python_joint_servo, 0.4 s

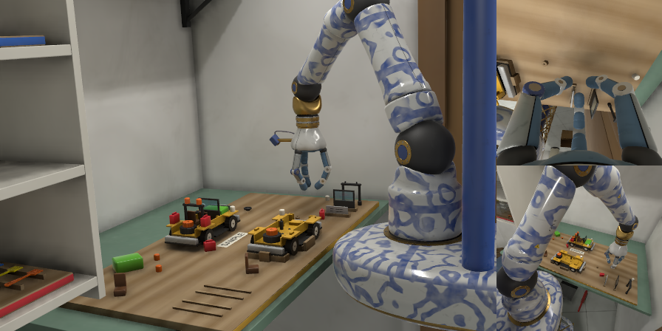R joints 37 26 -1 106 1 49 73, 414 -270 95, 1 1 -100, -36 -93 -1, 25, tips 0 -20 146, 17 11 146, -17 10 146. Torso joints 485. Base. Camera -203 1212 471, 46 -86 -20, -89 -46 -6
arm.servo_j([0.648, 0.447, -0.013, 1.847, 0.019, 0.848, 1.271])
arm.gripper.move(0.025)
arm.move_thumb(0.000, -0.020, 0.146)
arm.move_index(0.017, 0.011, 0.146)
arm.move_middle(-0.017, 0.010, 0.146)
torso.move(0.485)
base.move(0.000, 0.000, 0.000)

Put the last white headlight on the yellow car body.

arm.servo_j([0.770, 0.630, -0.043, 1.573, 0.032, 0.937, 1.110])
arm.move_thumb(0.000, -0.021, 0.146)
arm.move_index(0.018, 0.011, 0.146)
